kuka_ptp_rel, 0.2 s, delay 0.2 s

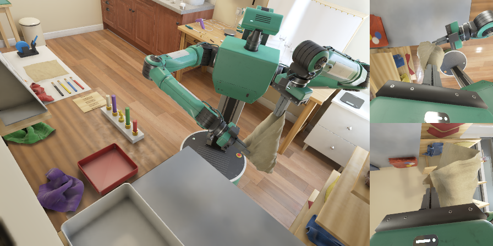R joints 96 24 -98 89 -34 23 -53, 650 125 1071, 12 93 -34, -99 13 1, 2. L joints 128 26 -101 71 121 -106 7, 624 164 1274, 1 -1 -100, -64 -77 1, 2. Torso joints 580. Base. Camera 1327 8 1727, -72 -17 -67, -35 93 14

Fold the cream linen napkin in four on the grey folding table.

R: GRIP(0.1)
L: GRIP(0.0)
